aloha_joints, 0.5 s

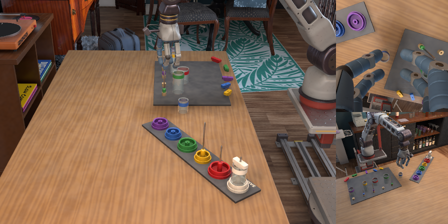R joints -14 34 69 0 76 85, 934 159 192, 1 0 -100, 33 -94 0, 27, tips 18 -22 147, 18 21 147, -18 21 146, -18 -21 146. Torso joints 344. Base. Camera 943 1577 772, -1 -88 -48, -100 0 1
[-0.248, 0.602, 1.204, -0.003, 1.330, 1.486, 0.21, 0.018, -0.022, 0.147, 0.018, 0.021, 0.147, -0.018, 0.021, 0.146, -0.018, -0.021, 0.146, 0.344, 0.000, 0.000, 0.000]

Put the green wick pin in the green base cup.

[-0.096, 0.657, 1.259, -0.006, 1.219, 1.336, 0.21, 0.018, -0.022, 0.147, 0.018, 0.022, 0.147, -0.018, 0.021, 0.146, -0.018, -0.021, 0.146, 0.344, 0.000, 0.000, 0.000]
